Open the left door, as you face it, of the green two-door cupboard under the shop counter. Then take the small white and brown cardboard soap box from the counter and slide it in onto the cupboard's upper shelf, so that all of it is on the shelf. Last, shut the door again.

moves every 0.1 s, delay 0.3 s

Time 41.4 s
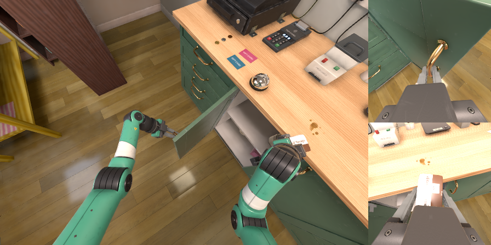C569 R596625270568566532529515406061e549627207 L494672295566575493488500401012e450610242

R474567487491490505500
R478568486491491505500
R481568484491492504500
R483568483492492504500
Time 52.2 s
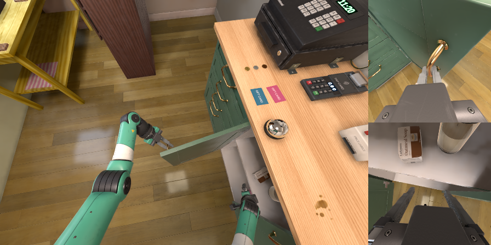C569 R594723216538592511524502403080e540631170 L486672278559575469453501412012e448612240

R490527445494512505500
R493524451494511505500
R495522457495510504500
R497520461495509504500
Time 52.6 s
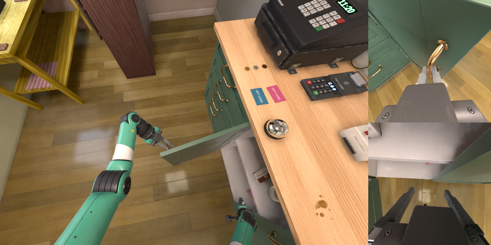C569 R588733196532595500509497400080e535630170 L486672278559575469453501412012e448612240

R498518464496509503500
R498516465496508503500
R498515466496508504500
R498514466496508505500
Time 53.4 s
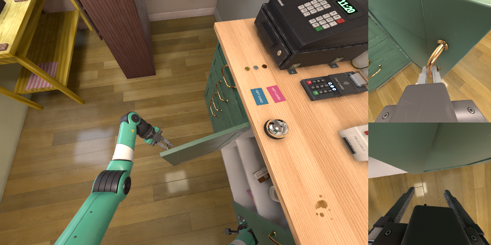C569 R587745172521597486489488401080e544632180 L486672278559575469453501412012e448612240

R499506477499506505500
R498504484500504504500
R499502491
hold
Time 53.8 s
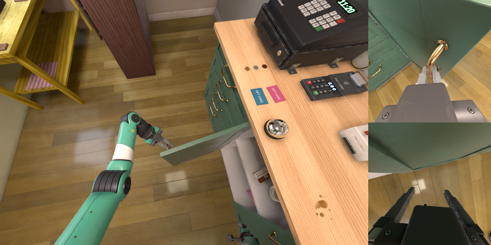C569 R586748162514598483481486403080e555631178 L486672278559575469453501412012e448612240

hold
hold
hold
hold
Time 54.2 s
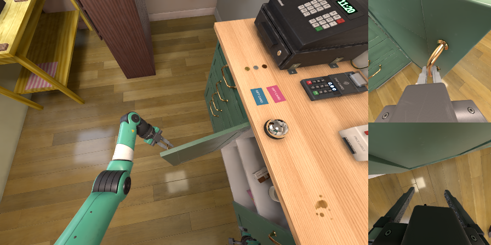C569 R586749159511598483479486403080e559631177 L486672278559575469453501412012e448612240

L501500492
L504500484500499500500
L509500469499498500500
L514500457499498499500
L520500446499498498500
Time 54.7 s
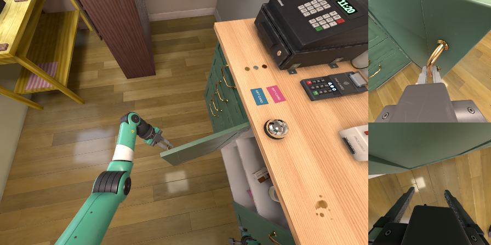C568 R586749160511598483479486403080e559631176 L486672277559575470454501411012e449614237

L526500440499498498500
L531500438499497498500
L534500439498497498500
L538500441498497498500
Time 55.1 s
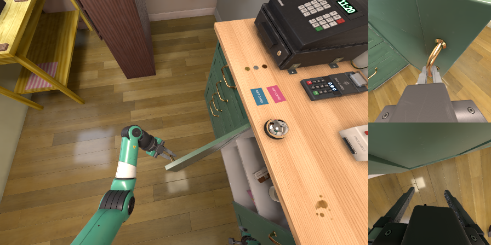C569 R586749159511598483479485403080e559631177 L492672261561574472457501410012e450625220

L541500443498498498500
L545501445498498498500
L548501447498498498500
L550501451498497498500
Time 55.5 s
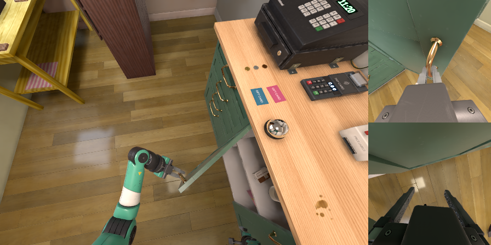C569 R586749159511598483479485403080e559631177 L504672241563573474460501408011e451631201

L553501454498497498500
L555501457498498498500
L557501460498498498500
L559501463498498498500
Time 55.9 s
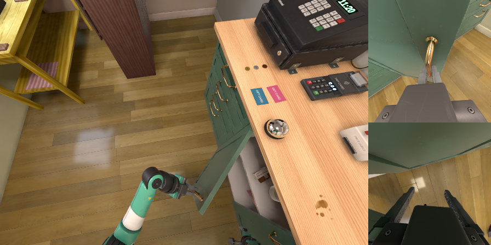C569 R586749159511598483479485403080e559631177 L520672224565572475464501407011e449632189

L561500466498498498500
L563500470
L565500473499499498500
L566500477499499497500
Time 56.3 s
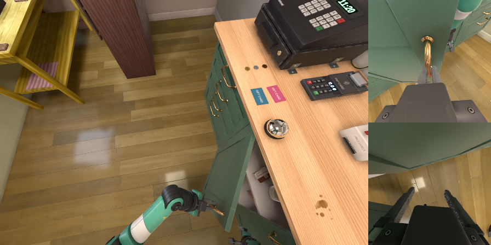C569 R586749159511598483479486403080e559631177 L540672212567571476467500406011e451632190

L567500481
L567501485500499498500
L567501489501499498500
L563501493
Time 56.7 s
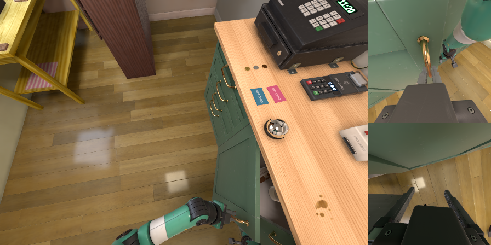C569 R586749159512598483479486403080e559631177 L562672203569569476468499405011e463630195

L555501496501499499500
L543501498
L532501499
L521501500
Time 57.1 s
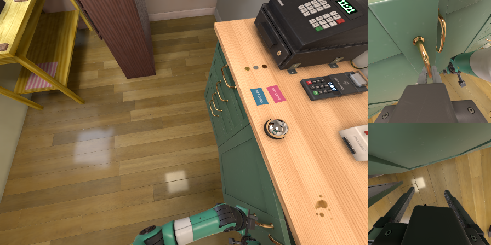C569 R586749159512598483479486403080e559631177 L583672200570568477469499405011e482623198

L514501500501500500500
L510501500
L508501499
hold
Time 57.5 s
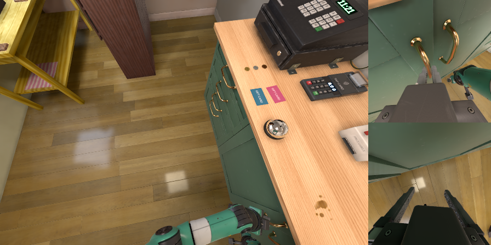C569 R586749159512598483479486403080e559631176 L593672200571567477470499405011e492617200

L503501499
R501499499
hold
hold
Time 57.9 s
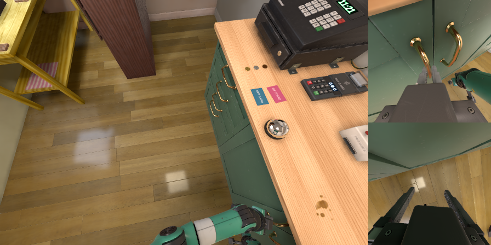C569 R586749159511598483479486403080e559631176 L595672200571567478471499404011e494616200

hold
hold
L503500499501500500533
L503499499
hold
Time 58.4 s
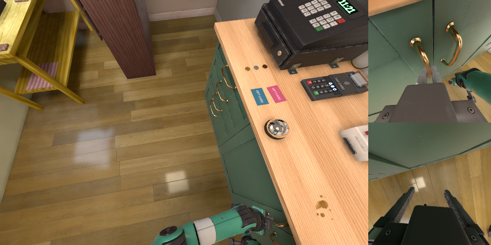C569 R586749159511598483479486403080e558631177 L595672200571567478471499404011e494616200

L501498500
L497497502
L493495502
L488492504500500499500
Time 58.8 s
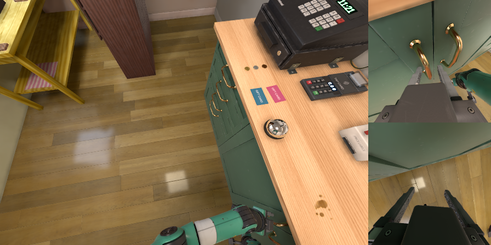C569 R586749159511598483479486403080e558631177 L595672200571567478471500404044e494615200

L483487505500501499536
L478482507
L474477508
L471473509
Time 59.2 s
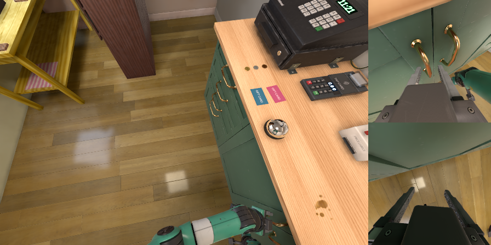C569 R586749159511598483479486403080e558631177 L592669201571567478470500404044e490618200

L469470510
L469470510
L471472509
L477478507
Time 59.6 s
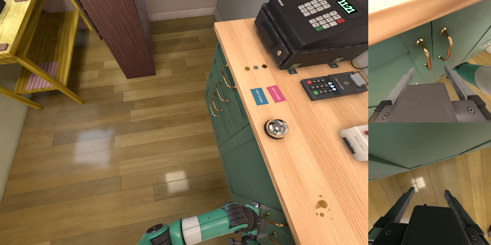C569 R586749159511598483479486403080e558631177 L583661204571567478470500405080e481623200

L483484504500500501500
L491490502
hold
hold
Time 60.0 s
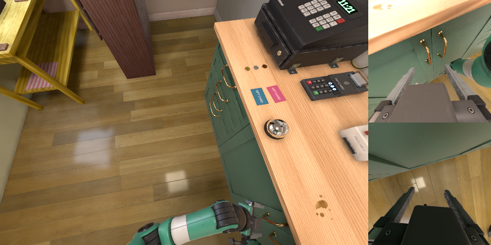C569 R586749159511598483479486403080e558631177 L574652207571567478470500405080e476626200

hold
hold
hold
hold
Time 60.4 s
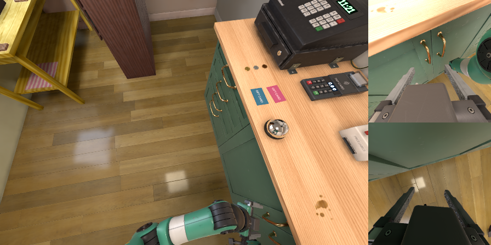C569 R586749159511598483479486403080e558631177 L573651207571567478470500405080e476626200

hold
hold
hold
hold
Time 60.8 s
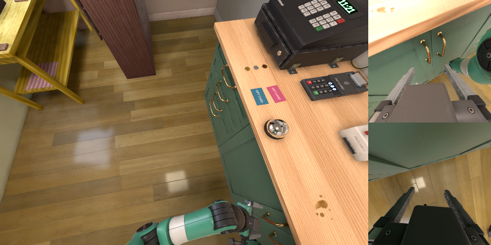C569 R586749159511598483479486403080e558631177 L573651207571567478470500405080e476626200

hold
hold
hold
hold
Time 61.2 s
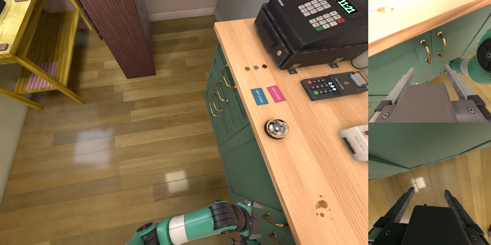C569 R586749159511598483479486403080e558631177 L573651207571567478470500405080e476626200

done
